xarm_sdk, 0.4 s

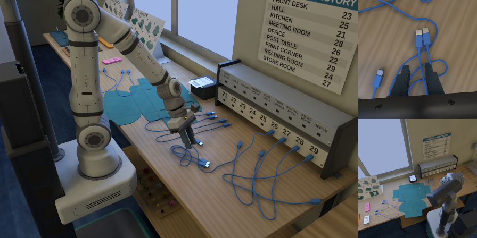R 365 -159 63, 18 -38 -91, -90 -43 0, 25. Base. Camera -147 -878 745, 45 71 -55, 84 -54 0
arm.set_servo_cartesian([365.1, -159.4, 63.1, 179.8, -24.7, -64.3])
arm.set_gripper_position(191)
base.move(0.0, 0.0, 0.0)

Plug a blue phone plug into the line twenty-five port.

arm.set_servo_cartesian([363.5, -161.6, 53.5, 179.6, -24.4, -64.4])
base.move(-0.1, 0.0, 0.0)
